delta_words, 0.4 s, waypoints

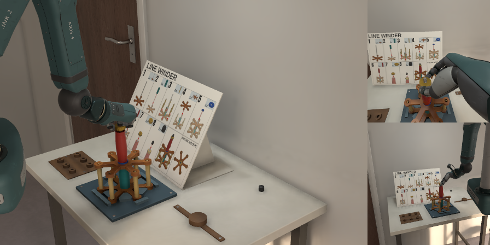R -191 565 1289, -16 75 65, 97 0 25, 13, tips 14 27 124, 16 66 125, 6 45 63. Camera 1538, -1 40 92, 100 3 0

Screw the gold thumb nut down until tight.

R right 1 up 6 away 4 tipnear 19 ccw 17 tipright 9 open 8t500494500i500506500m500500500
